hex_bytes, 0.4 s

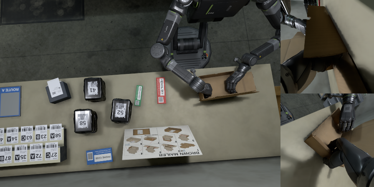R 398 1311 215, -9 97 -23, 97 14 21, 24, tips 15 31 123, 22 71 126, 4 69 124, -13 67 121, -28 68 109. L 606 1314 226, 18 60 -78, 95 10 29, 0, tips 15 -41 123, 22 -54 125, 5 -52 124, -12 -50 121, -27 -53 109. Base. Camera 1339, 0 99 15, 100 0 0

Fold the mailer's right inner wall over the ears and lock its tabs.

800800800800800800FDC8259167A27F67647D68007C27EF8007E48007FE806801800800800800800800FFF800800800800800800800800800800800800800800800800800800
